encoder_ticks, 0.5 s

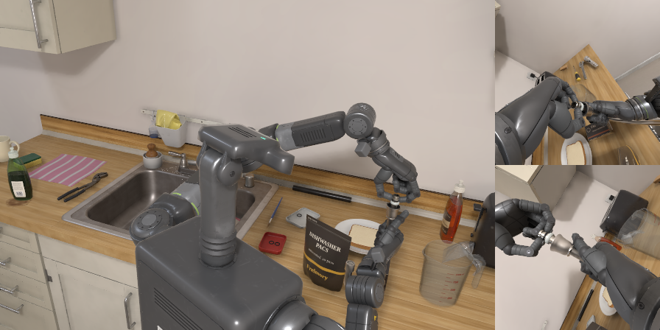R joints 17 7 -23 121 -13 -29 120, 517 -44 241, 54 79 29, 82 -58 5, 0, tips 64 96 79, 23 43 57, 5 43 52, -12 41 46, -28 38 49. L joints 109 10 -74 72 98 -74 2, 496 -93 315, 4 -2 -100, -44 90 -3, 3, tips 17 -34 104, 18 -61 107, 6 -43 70, -10 -41 62, -21 -40 56. Torso joints 316. Base. Camera -418 -475 865, 64 62 -45, 70 -71 2
2243,2125,1789,3424,1897,1716,3417,0,64,96,79,23,43,57,5,43,52,-12,41,46,-28,38,49,3285,2157,1202,2865,3164,1209,2075,3,17,-34,104,18,-61,107,6,-43,70,-10,-41,62,-21,-40,56,316,0,0,2048

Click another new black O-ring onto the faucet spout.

2261,2142,1778,3434,1913,1675,3408,0,65,95,79,23,45,56,5,45,52,-12,43,46,-28,40,48,3273,2160,1196,2872,3159,1215,2076,0,17,-37,104,19,-55,106,6,-43,69,-10,-41,61,-21,-40,56,316,0,0,2048
